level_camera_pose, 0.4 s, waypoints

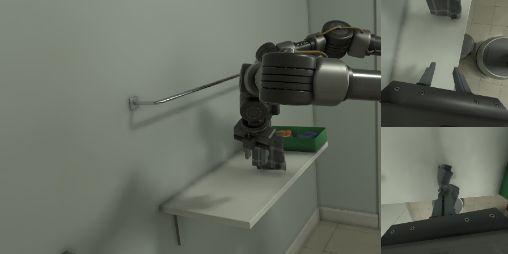R 227 384 1347, 0 100 0, 44 0 90, 3. L 150 383 1128, 4 88 48, 80 26 -54, 43. Base. Camera 1339, -3 23 97, 99 12 0
R557596587500600500544500590003 L537596532504588548580526446043 B500500500

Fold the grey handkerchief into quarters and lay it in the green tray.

R558594589499600501539499592000
